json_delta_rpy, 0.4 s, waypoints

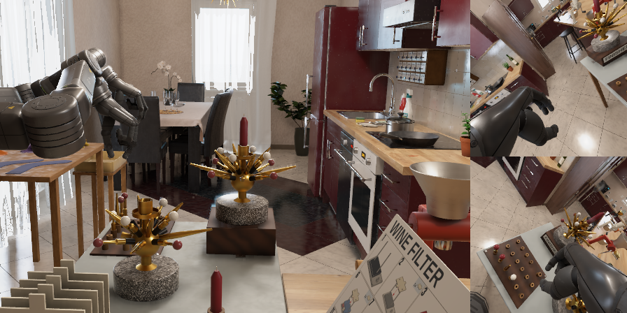R 434 -47 1148, -12 -5 -99, 99 10 -12, 9, tips 15 30 124, 15 64 125, 6 44 74, -10 40 66, -22 39 60. L 490 334 1182, 9 -2 -100, -98 18 -9, 27, tips 15 -26 124, 24 -68 125, 7 -68 125, -10 -40 66, -21 -39 60. Base. Camera 397 -1275 1391, 26 94 -20, 96 -26 2

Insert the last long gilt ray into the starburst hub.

{"right": {"position": {"x": -5.0, "y": 68.0, "z": -110.1}, "rotation": {"roll": -16.5, "pitch": -8.0, "yaw": 2.8}, "grip": 0.08, "thumb": {"thumb_x": 0.1, "thumb_y": -0.1, "thumb_z": 0.0}, "index": {"index_x": -0.1, "index_y": -0.9, "index_z": -0.1}, "middle": {"middle_x": 0.1, "middle_y": -0.3, "middle_z": -0.2}, "ring": {"ring_x": 0.0, "ring_y": 0.1, "ring_z": 0.0}, "little": {"little_x": 0.3, "little_y": 0.0, "little_z": 0.1}}, "left": {"position": {"x": 0.2, "y": -0.2, "z": 0.4}, "thumb": {"thumb_x": 0.0, "thumb_y": -0.2, "thumb_z": 0.2}, "index": {"index_x": 0.0, "index_y": 0.3, "index_z": 0.1}, "middle": {"middle_x": 0.0, "middle_y": 0.3, "middle_z": 0.1}, "ring": {"ring_x": -0.1, "ring_y": -0.2, "ring_z": -0.7}, "little": {"little_x": 0.3, "little_y": 0.0, "little_z": 0.1}}, "base": {"forward": -0.1, "left": 0.1, "turn_left": 0.0}}
